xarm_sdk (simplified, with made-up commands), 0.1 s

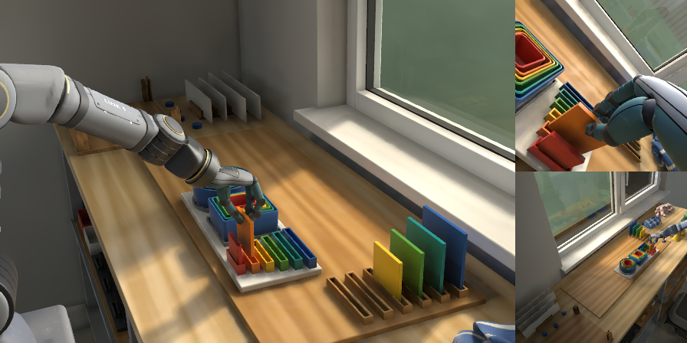R 489 147 119, 16 0 -99, 99 -2 16, 2, tips 13 31 104, 18 46 105, 3 47 105. Base. Camera 138 -840 651, 33 86 -39, 93 -37 -4
arm.set_servo_cartesian([488.5, 147.1, 119.3, 170.6, -0.2, 88.7])
arm.set_gripper_position(25)
arm.move_thumb(12.5, 31.1, 104.1)
arm.move_index(18.0, 45.5, 105.3)
arm.move_middle(3.2, 46.7, 105.1)
base.move(0.0, 0.0, 0.0)

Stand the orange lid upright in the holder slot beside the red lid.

arm.set_servo_cartesian([489.6, 146.2, 118.6, 170.5, 0.2, 88.0])
arm.set_gripper_position(0)
arm.move_thumb(14.4, 45.5, 98.8)
arm.move_index(17.1, 36.3, 101.6)
arm.move_middle(3.5, 43.2, 103.7)
